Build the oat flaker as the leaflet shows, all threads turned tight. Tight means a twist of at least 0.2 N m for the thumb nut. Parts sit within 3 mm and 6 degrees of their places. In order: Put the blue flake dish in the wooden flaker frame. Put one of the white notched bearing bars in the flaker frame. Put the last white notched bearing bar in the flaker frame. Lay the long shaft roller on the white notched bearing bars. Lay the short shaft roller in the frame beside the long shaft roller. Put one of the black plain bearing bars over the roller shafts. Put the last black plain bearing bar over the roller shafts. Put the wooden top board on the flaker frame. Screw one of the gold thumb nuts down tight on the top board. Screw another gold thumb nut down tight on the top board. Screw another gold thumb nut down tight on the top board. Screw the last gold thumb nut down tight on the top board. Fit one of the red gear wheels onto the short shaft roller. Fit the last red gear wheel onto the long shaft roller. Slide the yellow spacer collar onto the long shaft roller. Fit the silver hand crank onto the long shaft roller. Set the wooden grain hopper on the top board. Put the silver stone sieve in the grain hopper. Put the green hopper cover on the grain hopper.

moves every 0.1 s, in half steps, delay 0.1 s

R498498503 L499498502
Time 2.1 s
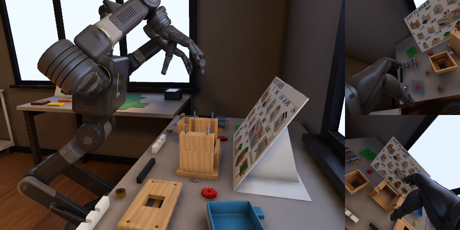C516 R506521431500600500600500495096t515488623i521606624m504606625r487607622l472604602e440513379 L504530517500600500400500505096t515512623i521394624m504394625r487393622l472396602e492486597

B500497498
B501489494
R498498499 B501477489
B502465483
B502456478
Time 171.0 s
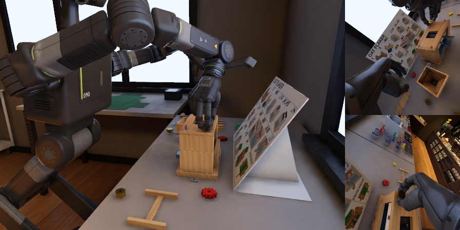C516 R523557403501600500432501426018t514530624i523561625m506564625r490543556l478542551e476490384 L530543487500600500432500573026t515474624i524433625m506433625r490460566l478461559e476508572

R496496499500536500500e499476550
hold
Rt502514496i500496498m499493497
Rt501512496m499494497
Rt502514496m500493497
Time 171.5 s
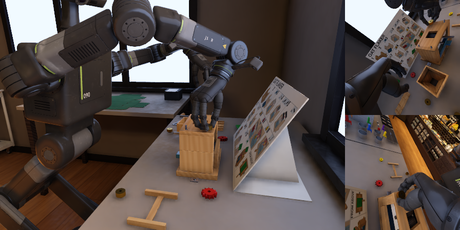C516 R523557403501600500418500443018t514530624i524561625m506564625r490543556l478542551e476487390 L529543487500600500432500573026t515474624i524433625m506433625r490460566l478461559e476509572

R496496499500496500500t501508498i499498499m500496498
R496494499500490500500t500501500i499500500m500499500
R496492499500474500500t500499500i500501500m500501500e497496491
R496494499502448501500t499499500i500501500m500502500e498500474
R496496499500422500500t499498500i500502500m500502500e494498459
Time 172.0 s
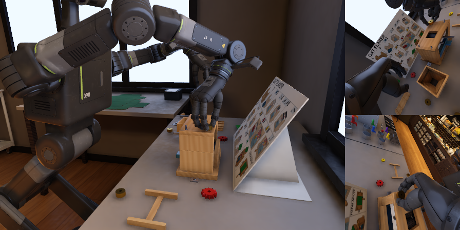C516 R523556403500600500427500432022t515527624i524563625m506565625r490543556l478542551e475486388 L529543487500600500432500573026t515474624i524433625m506433625r490460566l478461559e476509572

R498498499500398500500t499498500i500502500m500503500
R498498499500384500500t499497499i500503500m500503500
R496498499500378500500t500498500i500503500r500499501l500500501
R496498499500378500500i500503500r500498504l500499504e465484420
R497498498500378500500t501501500r500499503l500499503e465514396
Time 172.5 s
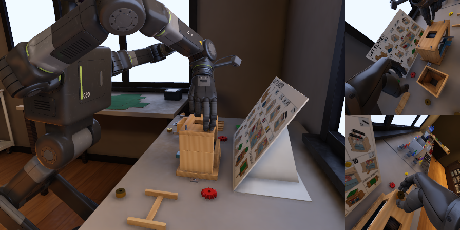C516 R523556404500600500514500401029t514524624i524567625m506569625r490543556l478542551e468479372 L529543487500600500432500573026t515474624i524433625m506433625r490460566l478461559e476508572

R498500499500378500500t501501500r500498506l501498505
R498500499501376498500i500501500r500500504l500500503
R498498499501378498500r500500504l500500503e440516405
R497498498500380500500r500500502l500500502
R497498498498388499500r500500502e443526424
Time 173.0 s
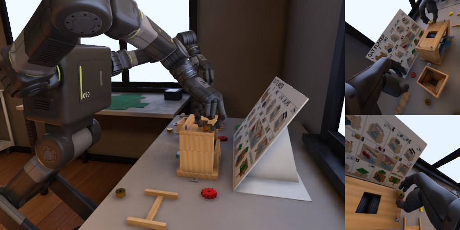C516 R523557404500600500595500467029t515525624i524569625m506569625r490541563l478540557e455485346 L529543487500600500432500573026t515474624i524433625m506433625r490460566l478461559e476509572

R498498496501402498500r500500502
R498498496501414498500r500500502l501500501
R499498497500420500500r500499501
R499498497500424500500r500499501
R501498498500424500500l500499501e503564478 Le502500501
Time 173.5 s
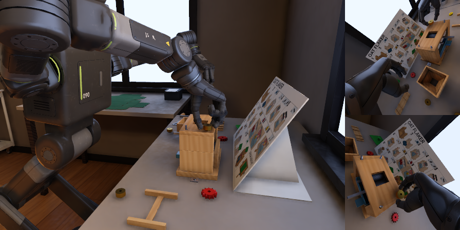C516 R523556404500600499588500547029t515525624i524569625m506569625r490541566l479540559e448494336 L529543487500600500432500573026t515474624i524433625m506433625r490460566l478461559e476509572

R498500499500424500500e514592483
R497500498500418500500
R498500496500410500500
R498496499500400500500
R499500502500390500500
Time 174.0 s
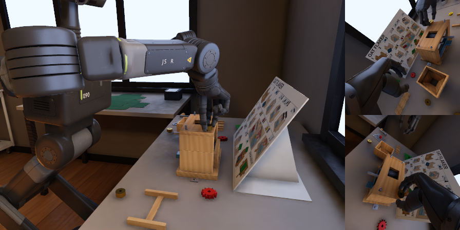C516 R523556403500600500534500594029t515525624i524569625m506569625r490540566l478539560e455512337 L529543487500600500432500573026t515474624i524433625m506433625r490460566l478461559e476509572

R499498502500380500500
R499498502498374499500e581508597
R497498501498374499500
R498498499498374499500e567484614
R498498499497384501500e550464610
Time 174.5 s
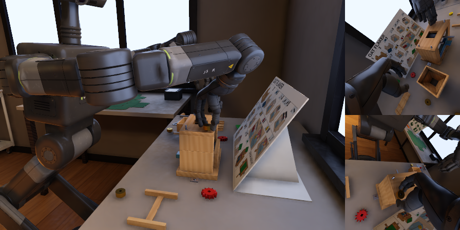C516 R523557404500600501434499575029t515525624i524569625m506569625r490540566l478539560e474514361 L529543487500600500432500573026t515474624i524433625m506433625r490460566l478461559e476509572

R498498499496400499500e533438596
R497498498497418498500e519426579
R498498496498426499500e510436570
R499498494498428499500e504448561
R499498497498434499500e503464548
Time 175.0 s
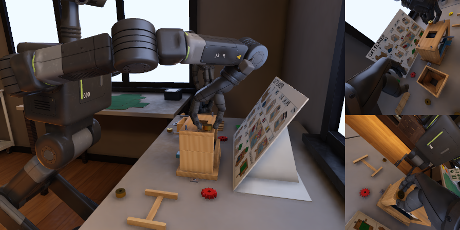C516 R523557404500600501400500504029t515525624i524569625m506569625r490540566l478539560e478499380 L529543487500600500432500573026t515474624i524433625m506433625r490460566l478461559e476509572

R498496499498458499500
hold
hold
hold
hold
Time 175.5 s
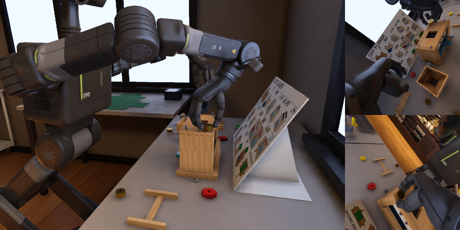C516 R523557404500600500402500479029t515525624i524569625m506569625r490540566l478539560e478496383 L529543487500600500432500573026t515474624i524433625m506433625r490460566l478461559e476509572

R498500499500506500500t500505500i500496500m500495500
R498500499502516501500
R498500499502536501500i500495500m500495500
R498498499500560500500t500499500i500495500m500495500
R498500496500586500500t501500500i499500500m500499500e490524447
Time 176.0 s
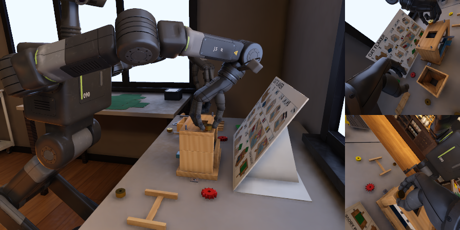C516 R523557404500600500400500497022t514528624i524565625m506565626r490540566l478539560e478499381 L529543487500600500432500573026t515474624i524433625m506433625r490460566l478461559e476509572

R497500498501610498500t501507498i499498499m500497498r500500499l500500499
R498500496501622498500t501514496i499495498m500494497r500500497l501500497e466518391
R498498499500622500500t502517495i499492498m500491496e450514385
R498498499500622500500r500500497l501501497e437522381
R498496499501624498500t502514496m500490497r500500497l501501497
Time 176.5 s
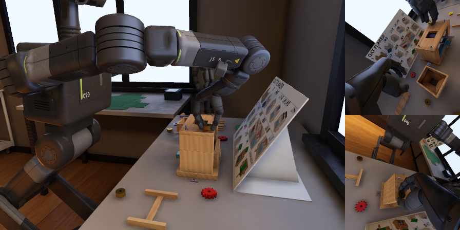C516 R523557403499600499442500582019t515531624i524564625m506565625r490540564l479539557e469503355 L529543487500600500432500573026t515474624i524433625m506433625r490460566l478461559e476509572

R498496499502624497500r500500497e417484401
R498496499502624497500t501514496r500500497l500500498e420454425
R498496499501612498500r500500497l500500498
R498498499501602498500e446424482
R498498499499590497500m499491496r500501498l500501498
